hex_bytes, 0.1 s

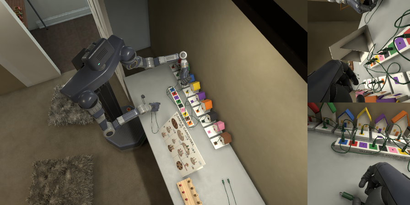R -48 1565 756, -9 89 45, 99 1 17, 12, tips 18 28 106, 17 66 108, 6 44 74, -10 40 66, -21 39 59. L 255 1416 882, 61 64 -46, 60 1 80, 11, tips 17 -29 106, 17 -66 108, 7 -44 74, -10 -40 66, -22 -39 59. Base. Camera 1607, -3 89 45, 100 3 0

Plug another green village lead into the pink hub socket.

7F98028A67F57FD802DF9800800800800800800800800800800800800800800800800800800800800800E26800800800800800800800800800800800800800800800800800800
